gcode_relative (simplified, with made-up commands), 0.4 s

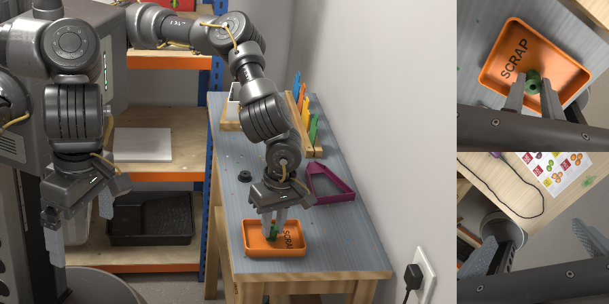R 451 -451 292, 0 0 -100, 0 -100 0, 110. L 608 -7 32, 0 0 -100, -64 -77 0, 22. Base. Camera 905 -1029 926, -31 77 -55, 91 42 7

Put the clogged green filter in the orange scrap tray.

T2 G91 G1 X0.8 Y0.1 Z-0.2 A0.0 B0.0 C0.0 S37.6
